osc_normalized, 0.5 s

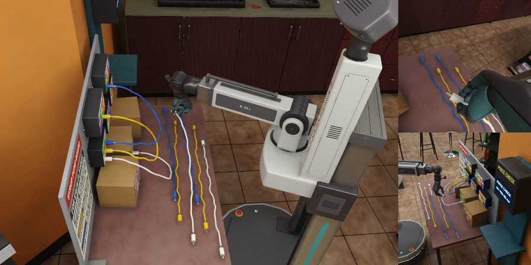R 593 -98 996, 41 17 -90, -58 -71 -39, 10, tips 16 35 122, 24 61 123, 7 58 123, -8 29 64, -17 31 56. Base. Camera 156 1208 2095, 17 -73 -66, -96 -29 6

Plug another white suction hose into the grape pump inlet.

[0.227, 0.241, 0.444, 0.078, -0.213, 0.499, 1.00, 0.000, 0.000, 0.000, 0.000, 0.000, 0.000, 0.000, 0.000, 0.000, 0.000, 0.000, 0.000, 0.000, 0.000, 0.000, 0.000, 0.000, 0.000]
